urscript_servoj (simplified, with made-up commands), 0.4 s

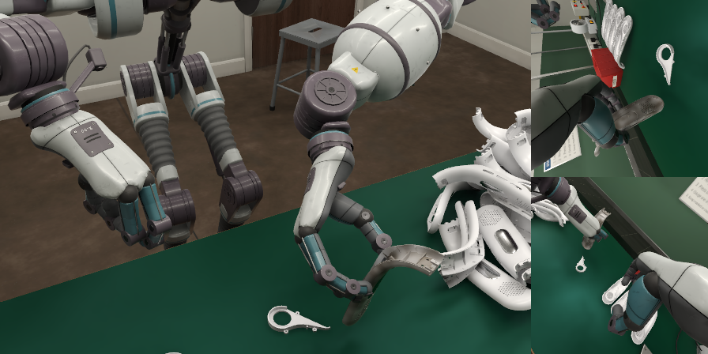R joints -30 113 71 106 90 -54 15, 769 -332 206, -1 0 -100, 91 42 -1, 31, tips 24 23 135, 24 94 137, 8 55 93. L joints 136 24 -109 96 33 -46 7, 925 -51 150, 81 32 -50, -29 95 14, 47, tips 21 -23 153, 30 -92 155, 6 -89 155. Torso joints 288. Camera 1297 -396 655, -73 37 -58, 45 90 1
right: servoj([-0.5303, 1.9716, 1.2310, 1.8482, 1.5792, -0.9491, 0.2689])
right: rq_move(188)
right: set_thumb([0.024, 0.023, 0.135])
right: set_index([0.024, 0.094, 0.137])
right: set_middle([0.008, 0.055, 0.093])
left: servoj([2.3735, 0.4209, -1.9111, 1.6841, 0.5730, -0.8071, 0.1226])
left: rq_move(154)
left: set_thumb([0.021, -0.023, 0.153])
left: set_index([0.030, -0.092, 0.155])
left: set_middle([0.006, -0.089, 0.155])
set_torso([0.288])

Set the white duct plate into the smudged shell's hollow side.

right: servoj([-0.5263, 1.9716, 1.2329, 1.8484, 1.5811, -0.9531, 0.2688])
left: servoj([2.3706, 0.4473, -1.8474, 1.6857, 0.6847, -0.8510, 0.2172])
left: rq_move(186)
left: set_thumb([0.022, -0.027, 0.153])
left: set_index([0.030, -0.088, 0.154])
left: set_middle([0.006, -0.088, 0.154])
set_torso([0.286])
